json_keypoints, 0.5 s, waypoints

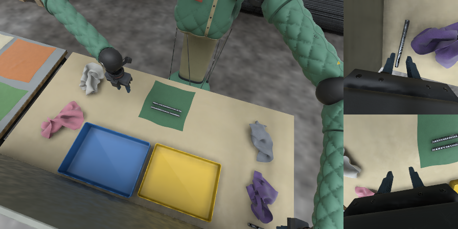R 637 -268 146, 0 0 -100, 1 100 0, 44. L 1028 591 88, 16 0 -99, -99 4 -16, 31. Base. Camera 988 83 847, -39 -9 -92, -31 95 4
{"right": {"points": [636.1, -267.8, 265.6, 636.4, -299.9, 145.6, 636.8, -236.1, 145.5]}, "left": {"points": [1008.5, 591.0, 206.2, 1003.1, 592.2, 83.7, 1053.1, 590.1, 92.0]}, "base": [0.0, 0.0, 0.000]}

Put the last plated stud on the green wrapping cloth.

{"right": {"points": [636.2, -268.0, 265.5, 636.6, -300.1, 145.6, 636.9, -236.2, 145.5]}, "left": {"points": [1020.1, 589.3, 177.0, 1011.9, 590.4, 54.9, 1059.1, 588.4, 61.0]}, "base": [0.1, 0.0, 0.000]}
